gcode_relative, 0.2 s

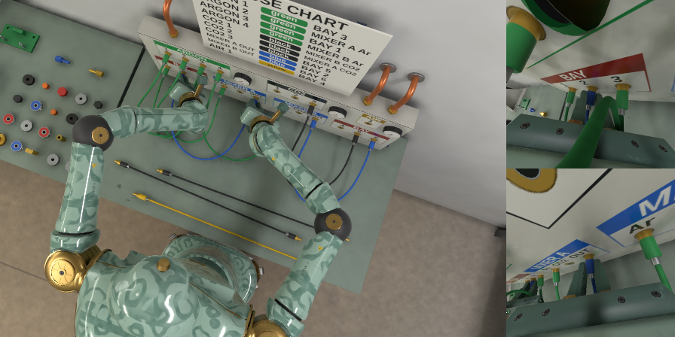R 683 8 911, 63 39 -67, 1 -87 -50, 15. L 683 256 911, 64 55 -53, 2 -70 -71, 15. Base. Camera 314 -122 2072, 15 5 -99, 35 -94 0

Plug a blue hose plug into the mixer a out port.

T1 G91 G1 X-0.4 Y0.3 Z-0.1 A0.1 B0.1 C0.2 S27.6
T2 G91 G1 X0.7 Y-0.2 Z-0.1 A0.1 B-0.2 C0.2 S27.6
M100 (base) -0.5 -0.2 0.0
